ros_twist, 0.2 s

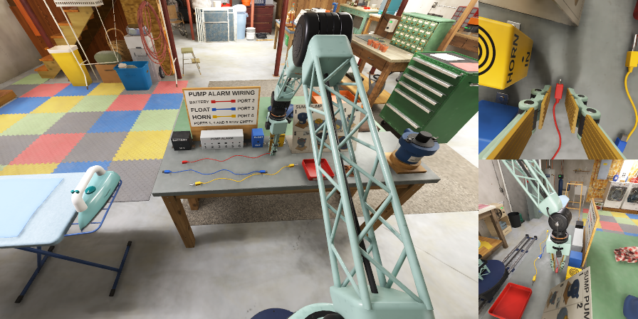R 952 -54 32, -1 0 -100, -100 -9 1, 30. Camera 63 205 824, 72 -4 -70, -6 -100 0

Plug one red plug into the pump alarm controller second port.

twist: {linear: {x: -0.001, y: 0.000, z: -0.030}, angular: {x: 0.00, y: 0.00, z: 0.00}}
gripper: {position: 0.030}
